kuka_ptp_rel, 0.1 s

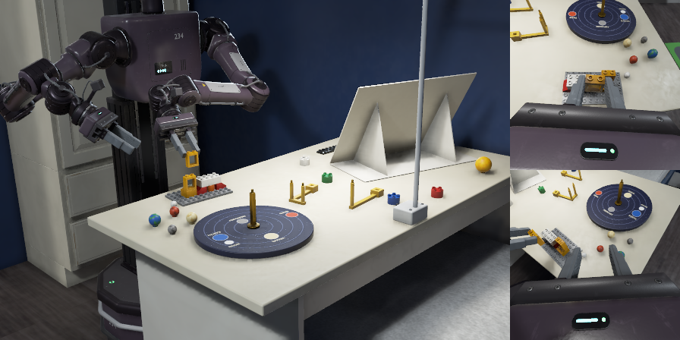R joints -9 66 31 101 -71 13 -127, 515 -401 181, 62 53 -58, 65 -76 0, 45. L joints 54 -4 -79 94 -31 -90 -76, 477 -200 114, 81 -15 -57, -18 -98 0, 31. Torso joints 622. Base. Camera 1848 -1189 604, -71 63 -31, 67 74 -3

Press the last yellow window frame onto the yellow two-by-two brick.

R: PTP_REL {A1 0.04, A2 0.02, A3 -0.06, A4 0.07, A5 0.03, A6 -0.05, A7 0.08}
L: PTP_REL {A1 0.18, A2 -2.36, A3 -1.91, A4 -3.07, A5 1.34, A6 -0.30, A7 1.50}
L: GRIP(0.0)
